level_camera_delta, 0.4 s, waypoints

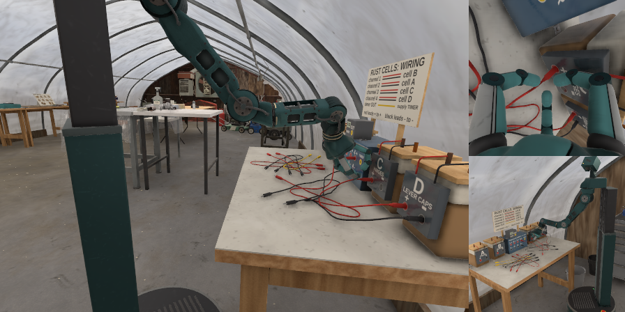R 415 241 726, 64 75 -15, 31 -43 -85, 25, tips 0 -21 137, 18 10 137, -18 10 137. Base. Camera 327, 1 25 97, 100 -2 0

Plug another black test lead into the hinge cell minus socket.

R470474505482451499501t500500500i501500500m500500500 B500500500
